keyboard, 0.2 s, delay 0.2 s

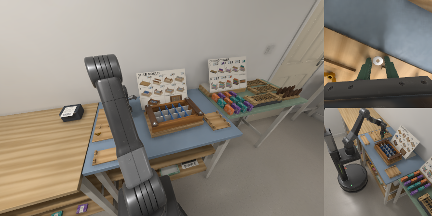R -263 619 665, 0 100 0, 71 0 -71, 30. Base. Camera 1491, 0 62 78, 100 0 0

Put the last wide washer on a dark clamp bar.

> x3
